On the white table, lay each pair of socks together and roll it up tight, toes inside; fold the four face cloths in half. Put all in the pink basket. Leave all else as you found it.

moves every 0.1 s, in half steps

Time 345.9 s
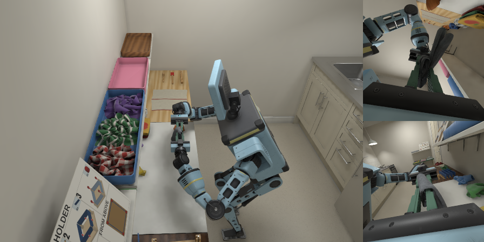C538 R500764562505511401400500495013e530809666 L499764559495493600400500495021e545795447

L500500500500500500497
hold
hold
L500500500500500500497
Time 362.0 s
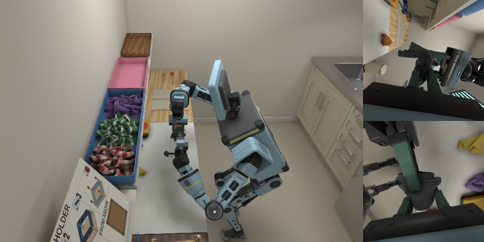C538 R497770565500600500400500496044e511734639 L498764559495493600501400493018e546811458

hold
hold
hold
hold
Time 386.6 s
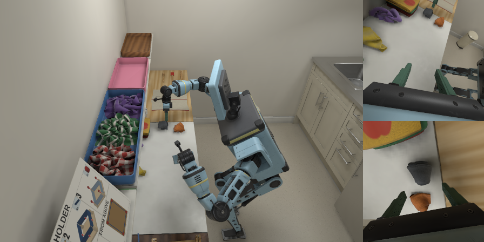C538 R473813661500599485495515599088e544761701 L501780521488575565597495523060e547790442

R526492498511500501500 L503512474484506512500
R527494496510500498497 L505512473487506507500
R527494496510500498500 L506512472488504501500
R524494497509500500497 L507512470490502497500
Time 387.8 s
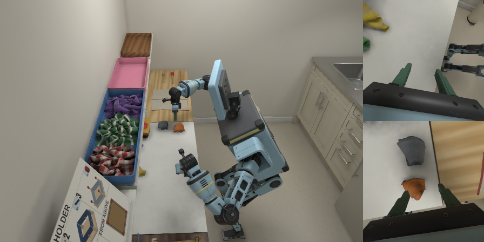C538 R490812661500600500495500600070e553760706 L506787501492588547599501515060e557785434

R523510503 L509512471489502499500e517482484
R519508503500500500497e517498507 L506510476492502498500e517482484
R512506502 L505504482494502499500
R506502501500500500497
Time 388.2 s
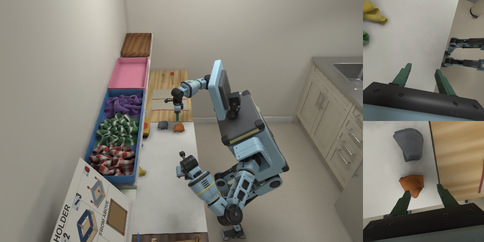C538 R494813661500600500495500600064e556760707 L508789496494591542599500513060e560782432

L501502498
R500500500500500500497
hold
R500500500500500500497
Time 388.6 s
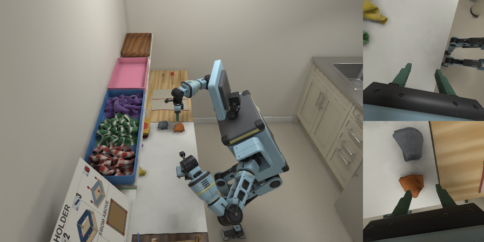C538 R494813661500600500495500600058e557760708 L508789496494591542599500513060e560782432

hold
R500500500500500500497
hold
R500500500500500500497
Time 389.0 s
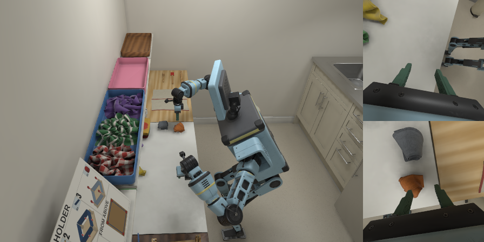C538 R494813661500600500495500600055e557760708 L508789496494591542599500513060e560782432

hold
R500500500500500500497
hold
R500500500500500500497
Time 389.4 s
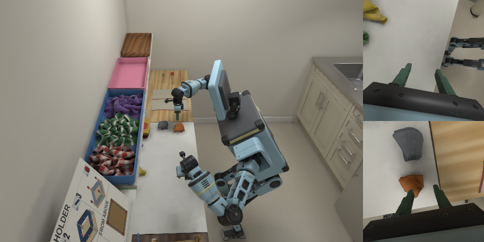C538 R494813661500600500495500600046e557760708 L508789496494591542599500513060e560782432

hold
R500500500500500500497
hold
R500502500500500500497
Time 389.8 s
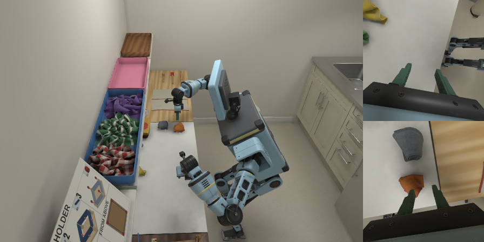C538 R494813661500600500495500600040e557760708 L508789496494591542599500513060e560782432

R499506502
R497512501500500500497
R496518500
R495524497
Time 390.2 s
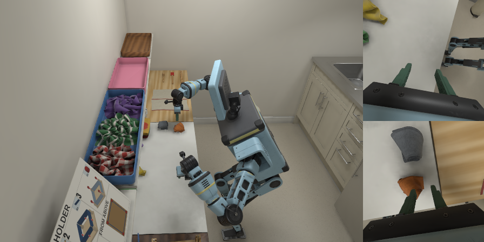C538 R493817661500600500495500600037e556761707 L508789496494591542599500513060e560782432

R494526499
R494526499501502498497
R494526499501502498496
R494524499
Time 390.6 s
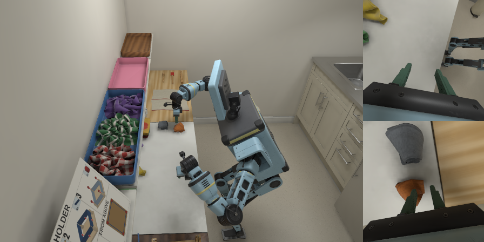C538 R492822661501600501496499600033e554762707 L508789496494591542599500513060e560782432

R496518500
R496514498
R498508499
hold
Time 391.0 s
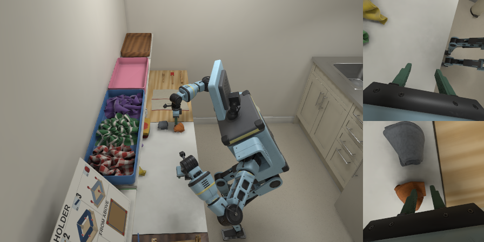C538 R491825661501600501495500600033e554763706 L508789496494591542599500513060e560782432

hold
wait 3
R500504500
R500510500
R500512500
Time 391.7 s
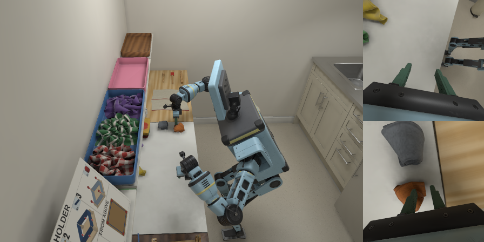C538 R491826661500600501495499600033e554763706 L508789496494591542599500513060e560782432

R500512500
R500512500
R500512500
R500512500
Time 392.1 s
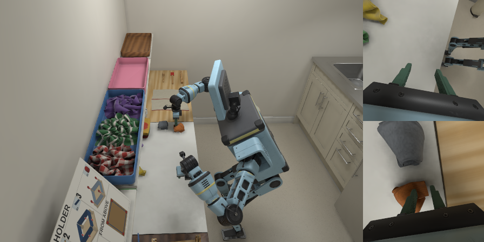C538 R491829661501600500495500600033e553764706 L508789496494591542599500513060e560782432

R500510500
R500510500
R500512500
R500512500
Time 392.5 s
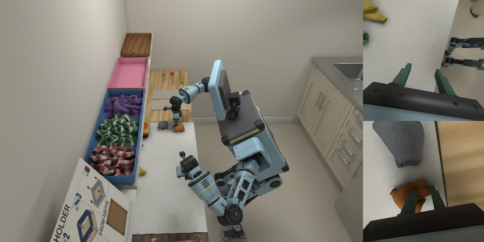C538 R491831661500600500495500600033e553765706 L508789496494591542599500513060e560782432

R500512500
R500512500
R500512500
R500512500
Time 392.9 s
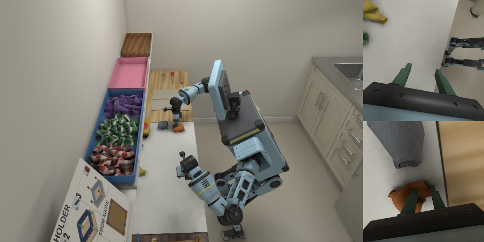C538 R491833661500600500495500600033e553766706 L508789496494591542599500513060e560782432

R500500500500500500497
hold
hold
hold
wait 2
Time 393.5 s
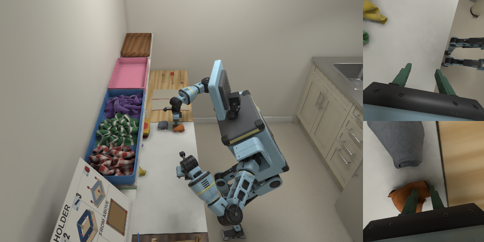C538 R491833661500600500496500600030e553766706 L508789496494591542599500513060e560782432

R500500500500500500503
R500502500500500500503
R500504500500500500497
hold
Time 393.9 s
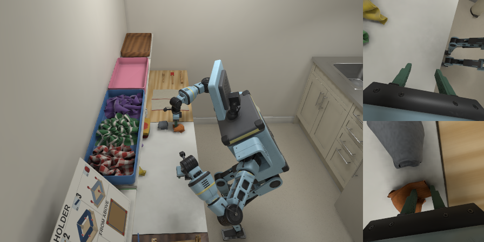C538 R491833661500600500496500600033e553766706 L508789496494591542599500513060e560782432

hold
R500504500500500500497
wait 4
R501504503
hold
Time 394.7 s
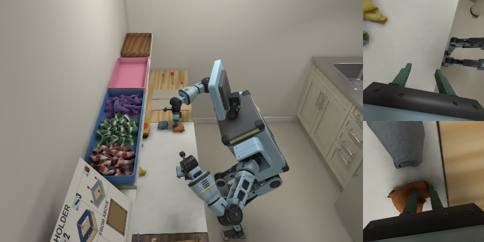C538 R491833661500600500495500600027e553766706 L508789496494591542599500513060e560782432

hold
R500506500
hold
R502504501
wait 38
R499506502500500500497
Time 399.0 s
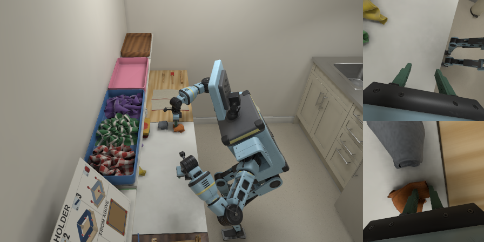C538 R491833661500600500495500600027e553766706 L508789496494591542599500513060e560782432

hold
R502504501501500498497
hold
R501504503502500501497
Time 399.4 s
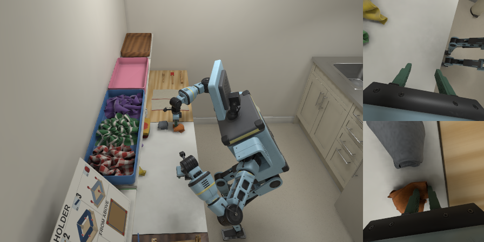C538 R491834661501600499495501600019e553766706 L508789496494591542599500513060e560782432

hold
R502504501500500500497
hold
R501506503501500498497
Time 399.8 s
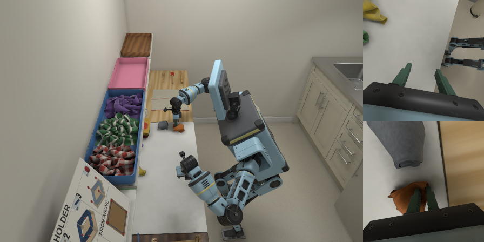C538 R491834661500600499495501600013e553766706 L508789496494591542599500513060e560782432

hold
R502504501503500499497
hold
R499504502500500500497
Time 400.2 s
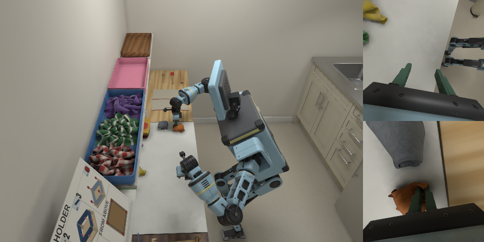C538 R491834661501600500495500600006e553766706 L508789496494591542599500513060e560782432

hold
R501504503500500500497
R502504501
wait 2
R502506501
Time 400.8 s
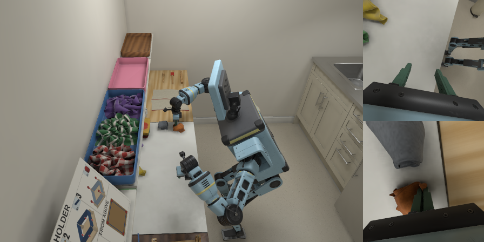C538 R491834661500600500495500600003e553766706 L508789496494591542599500513060e560782432

R502506501500500500507
hold
hold
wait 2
R501490498
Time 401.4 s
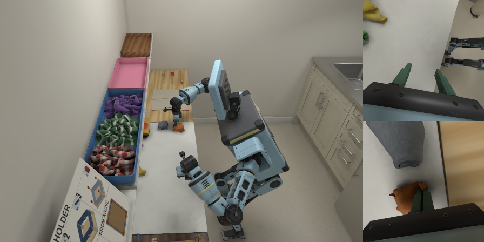C538 R491834661500600499495501600004e553766706 L508789496494591542599500513060e560782432

R501478494
R499464488503500499500
R499456481
R497452476
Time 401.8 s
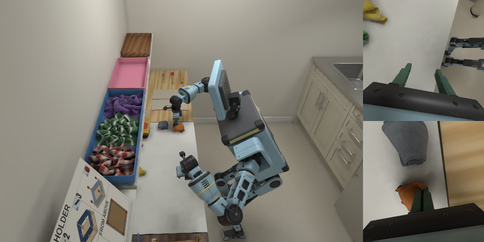C538 R491827658500600501495499600004e552764706 L508789496494591542599500513060e560782432

R497456471
R497462467
R497466462
R496468457
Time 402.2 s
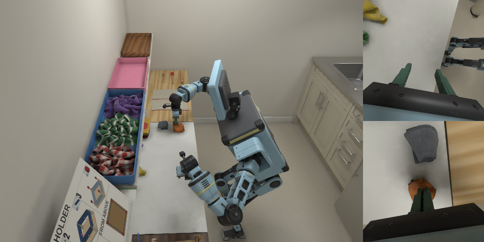C538 R491818651500600501495499600004e548763703 L508789496494591542599500513060e560782432

R495468454
R496474452e469486481
R496482452e468484479
R495486450
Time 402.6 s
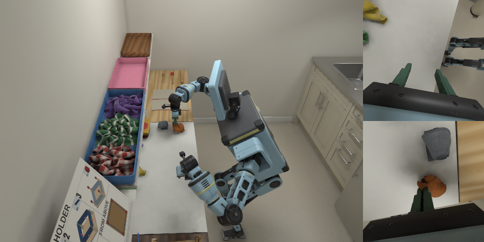C538 R490813641500600501495499600004e541760699 L508789496494591542599500513060e560782432

R494490447
R494496447
R494498447
R495498445
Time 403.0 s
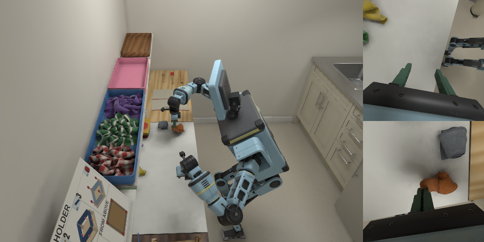C538 R489811630500600501495499600004e533759693 L508789496494591542599500513060e560782432

R495498445
R495498445
R495498445498500499500e467494464
R495496445e468490462
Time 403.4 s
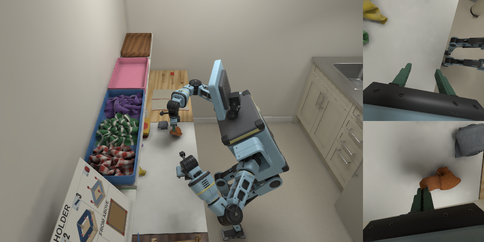C538 R488811617501600501495499600004e526759685 L508789496494591542599500513060e560782432

R495494445
R495494445
R497494446
R497492446
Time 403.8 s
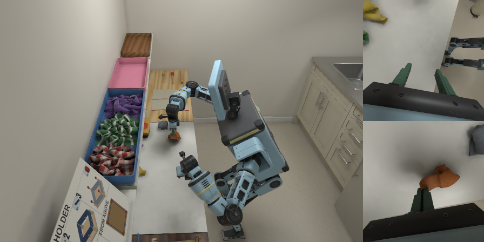C538 R487809606501600500495500600004e519757676 L508789496494591542599500513060e560782432

R497490446
R497490446
R497490446
R497490446e479488455
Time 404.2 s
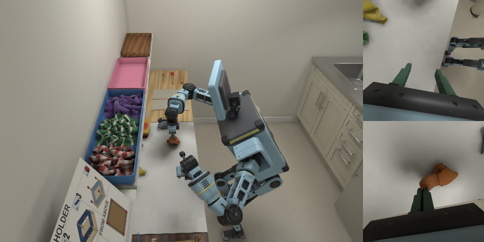C538 R487807594501600500495500600004e514757666 L508789496494591542599500513060e560782432

R498488449e482482454
R498484453e484486457
R499476456
R500468462
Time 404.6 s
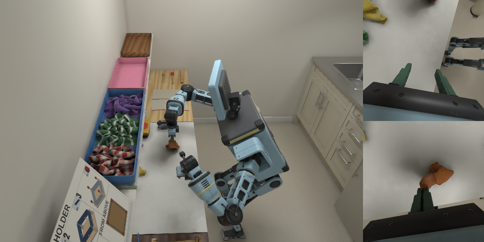C538 R487804583501600500495500600004e510754657 L508789496494591542599500513060e560782432

R499460468
R501456473
R500452475
R500450475
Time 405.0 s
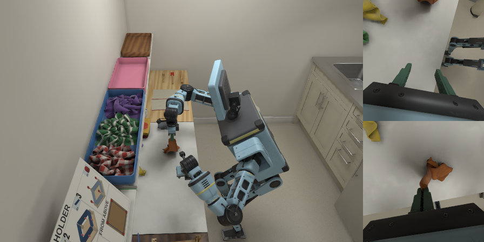C538 R487794577500600500496500600004e509749651 L508789496494591542599500513060e560782432

R501454478
R501462482
R500474487
R501488494
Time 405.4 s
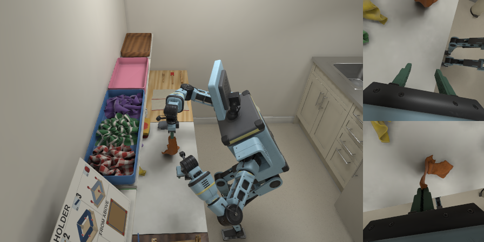C538 R487786573500600500496500600004e509745646 L508789496494591542599500513060e560782432

R501496498
hold
hold
hold
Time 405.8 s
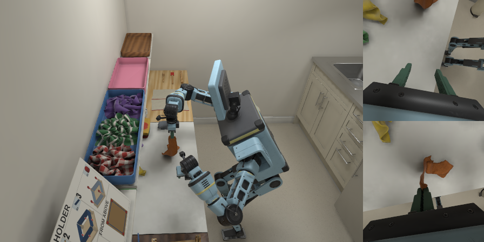C538 R487785573500600500496500600004e509744646 L508789496494591542599500513060e560782432

hold
hold
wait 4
R500492500
R500482500
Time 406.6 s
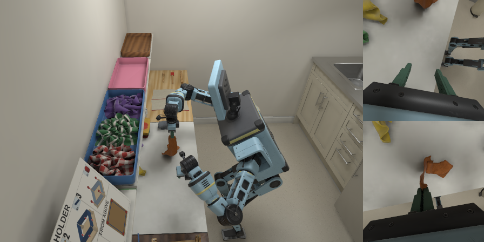C538 R487784573500600500496500600004e509744646 L508789496494591542599500513060e560782432

R500470500
R500464500e506474497
R503460499
R503460499
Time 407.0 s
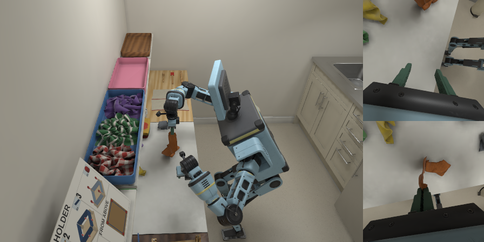C538 R487776572500600500496500600004e510740645 L508789496494591542599500513060e560782432

R501462498e508470493
R500462500e514458496
R502460501500498500500e512464495
R503460499
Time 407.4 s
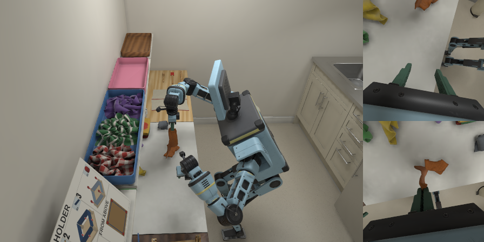C538 R488768572500600500495500600004e512732644 L508789496494591542599500513060e560782432

R501462498
R500464500
R502470501
R502480501
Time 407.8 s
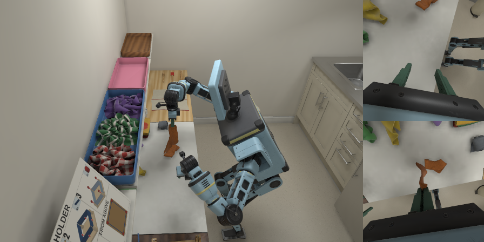C538 R488761572500600500495500600004e514729642 L508789496494591542599500513060e560782432

R500490500
hold
hold
hold
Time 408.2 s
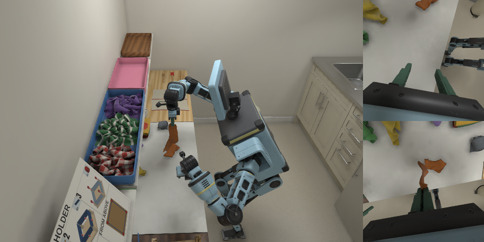C538 R488760572500600500495500600004e514729642 L508789496494591542599500513060e560782432

hold
hold
hold
hold
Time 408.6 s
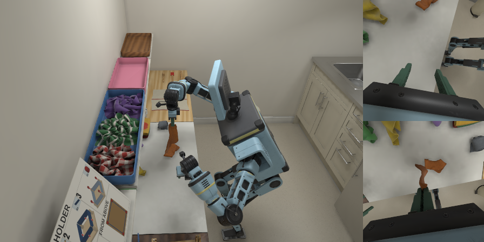C538 R488760572500600500495500600004e514729642 L508789496494591542599500513060e560782432

hold
hold
hold
hold
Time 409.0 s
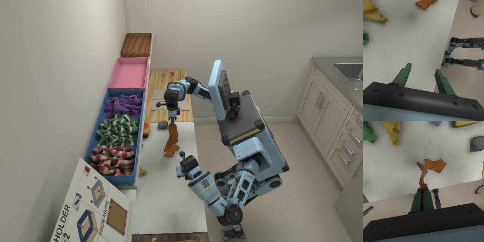C538 R488760572500600500495500600004e514729642 L508789496494591542599500513060e560782432

hold
hold
hold
hold
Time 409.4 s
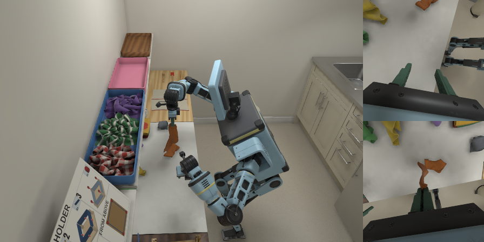C538 R488760572500600500495500600004e514729642 L508789496494591542599500513060e560782432

hold
hold
hold
hold
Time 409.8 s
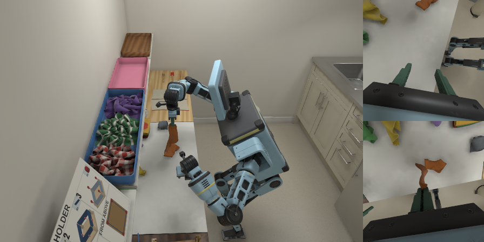C538 R488760572500600500495500600004e514729642 L508789496494591542599500513060e560782432

hold
hold
hold
hold
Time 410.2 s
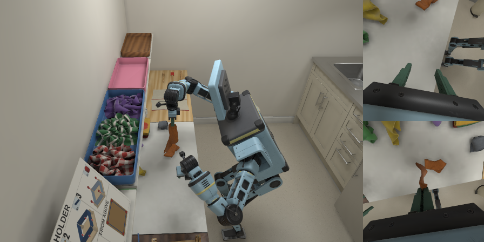C538 R488760572500600500495500600004e514729642 L508789496494591542599500513060e560782432

hold
hold
hold
hold
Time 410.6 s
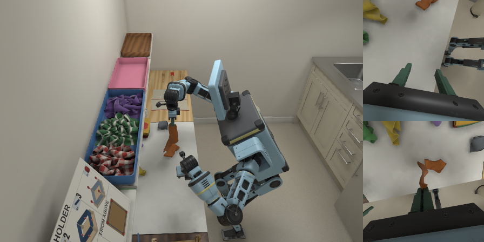C538 R488760572500600500495500600004e514729642 L508789496494591542599500513060e560782432

hold
hold
hold
hold
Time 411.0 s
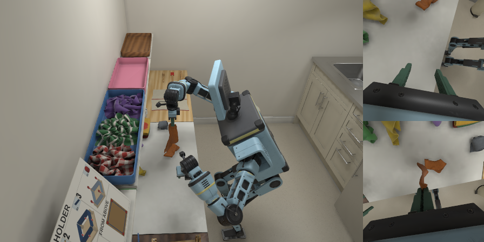C538 R488760572500600500495500600004e514729642 L508789496494591542599500513060e560782432

hold
hold
hold
hold
